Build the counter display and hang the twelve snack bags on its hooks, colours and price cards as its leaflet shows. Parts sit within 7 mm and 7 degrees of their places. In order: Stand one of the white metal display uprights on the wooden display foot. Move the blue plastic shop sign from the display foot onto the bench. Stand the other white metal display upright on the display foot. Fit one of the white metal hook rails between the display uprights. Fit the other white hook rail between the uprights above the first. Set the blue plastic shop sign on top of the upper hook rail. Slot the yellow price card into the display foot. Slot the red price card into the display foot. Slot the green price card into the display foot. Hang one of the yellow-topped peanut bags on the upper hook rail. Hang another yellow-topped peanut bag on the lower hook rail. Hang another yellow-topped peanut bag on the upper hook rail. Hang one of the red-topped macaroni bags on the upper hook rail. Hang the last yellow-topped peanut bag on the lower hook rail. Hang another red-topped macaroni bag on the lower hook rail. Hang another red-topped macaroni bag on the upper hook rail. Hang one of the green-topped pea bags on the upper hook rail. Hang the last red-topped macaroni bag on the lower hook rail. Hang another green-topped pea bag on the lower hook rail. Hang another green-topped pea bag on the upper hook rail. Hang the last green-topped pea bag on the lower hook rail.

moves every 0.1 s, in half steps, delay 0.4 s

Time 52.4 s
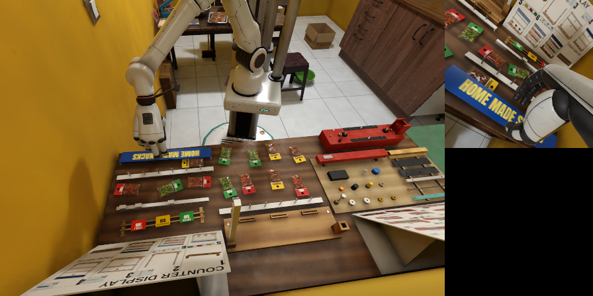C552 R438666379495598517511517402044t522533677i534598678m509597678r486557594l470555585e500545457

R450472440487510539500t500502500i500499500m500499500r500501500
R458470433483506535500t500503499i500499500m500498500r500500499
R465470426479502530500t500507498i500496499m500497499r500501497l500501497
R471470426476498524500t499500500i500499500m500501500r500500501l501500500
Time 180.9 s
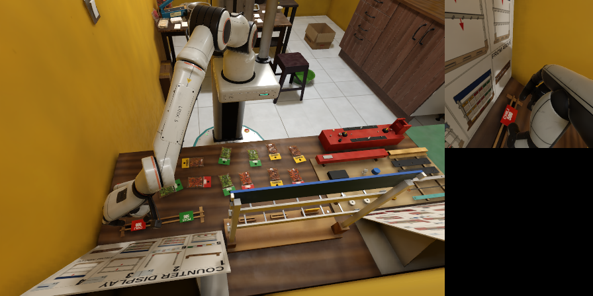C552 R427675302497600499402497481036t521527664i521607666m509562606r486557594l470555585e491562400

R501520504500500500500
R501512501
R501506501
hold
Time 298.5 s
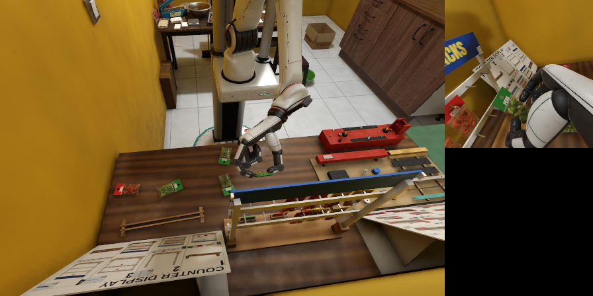C552 R530635323512556418401498484025t524534654i524597657m509564589r485560580l469559573e533519439

hold
hold
R500496503508510503500
R501494504515520508500
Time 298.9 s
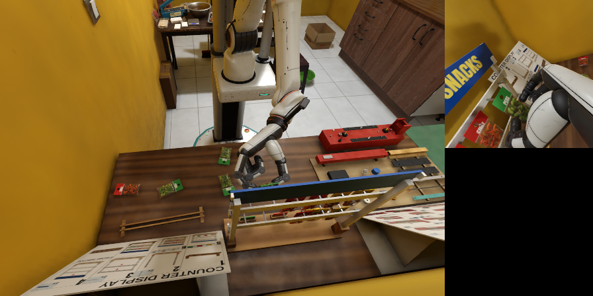C552 R531629312517544412402502482025t524534654i524597657m509564589r485560580l469559573e533522434

R505492506519524509500
R505498506521522508500
R503500503513514505500
R499500501
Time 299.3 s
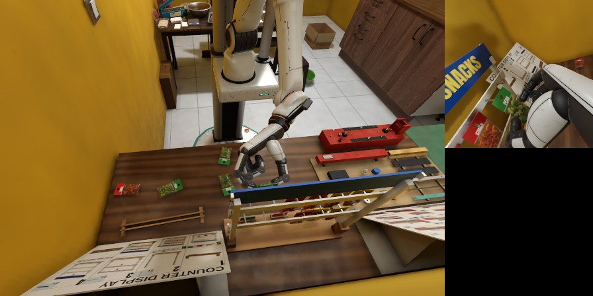C552 R531630312514546412401501485025t524534654i524597657m509564589r485560580l469559573e533522434

Rt500506499i501492497r500501499
hold
hold
R499498496
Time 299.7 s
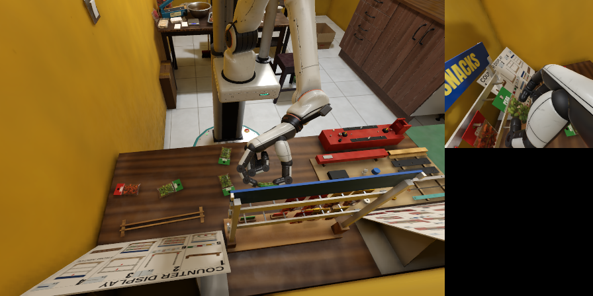C552 R531630313498557418400496500025t524534654i524597657m509564589r485560580l469559573e537523433

R498496489501498499500
R499498487
R499498487
R501502486
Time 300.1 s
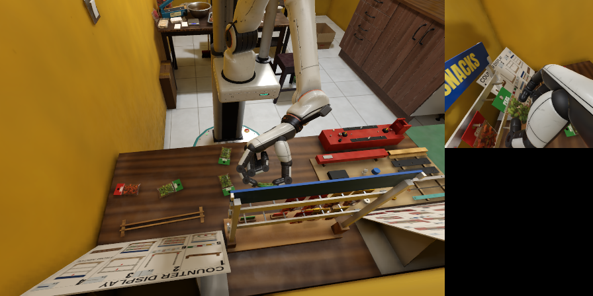C552 R531629313498557418400496500025t524534655i524596657m509564589r486561579l469559572e537523433

R501504483
R503502473
R504496466
R502498479
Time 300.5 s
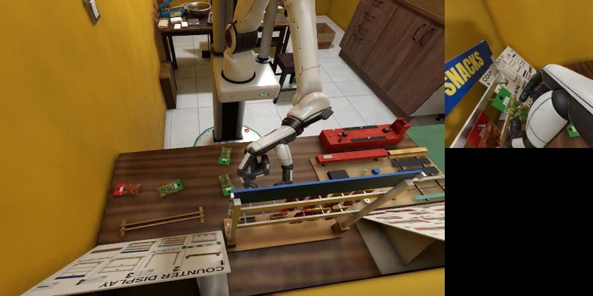C552 R531629309499557418400496499025t524534655i524596657m509564589r486561579l469559572e537524432

R499498493
hold
hold
hold
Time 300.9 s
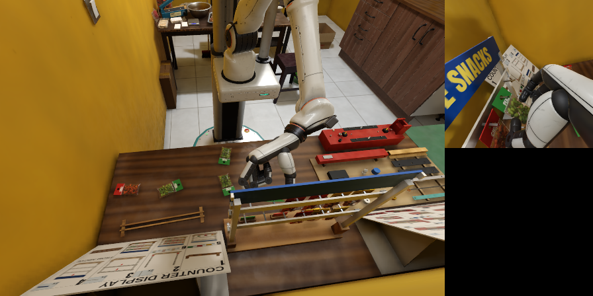C552 R532630303498558418400496499025t524534655i524596657m509564589r486561579l469559572e538526428

Rt500503499i500496498
Rt500500499i500499500
Rt500499500i500501500
Rt500499500i500502500
Rt500498500i500502500
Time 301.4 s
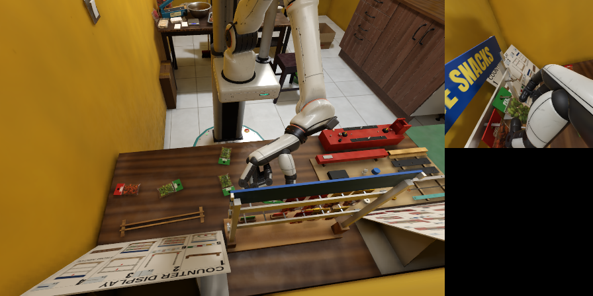C552 R532630303499557418400496499025t524534655i524596657m509564589r486561579l469559572e538527427

Rt500497502i500503500
Rt497493510i498509509m500498506r500500504l501498503
Rt497496512i498510513m500499508r500498505l501496505
Rt497496510i498506510m500500508r500497510l501498507
